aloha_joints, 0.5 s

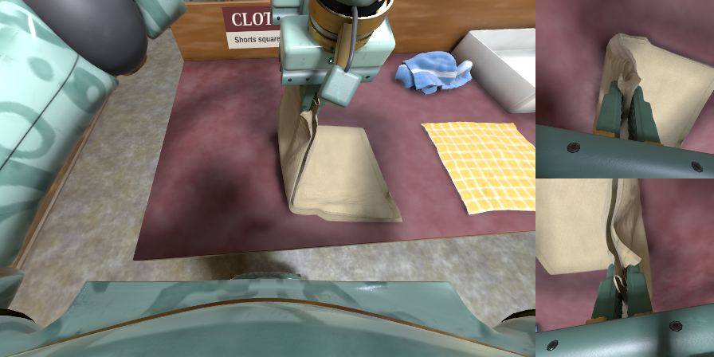R joints 127 27 -86 120 138 -113 126, 439 -69 203, 22 1 -98, -6 100 0, 7. L joints 114 -7 -74 57 140 -137 -60, 563 -59 200, 1 1 -100, 6 -100 -1, 9. Torso joints 195. Base. Head 0 62. Camera 198 1 408, 47 0 -88, 0 -100 0
[1.982, -0.125, -1.285, 0.989, 2.437, -2.397, -1.049, 0.08, 2.220, 0.479, -1.501, 2.087, 2.416, -1.973, 2.207, 0.06, 0.195, 0.000, 0.000, 0.000, 0.001, 1.083]

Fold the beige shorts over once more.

[1.978, -0.041, -1.297, 1.095, 2.469, -2.400, -1.021, 0.05, 2.233, 0.405, -1.509, 2.045, 2.411, -1.955, 2.227, 0.05, 0.195, 0.001, -0.020, 0.001, 0.001, 1.083]
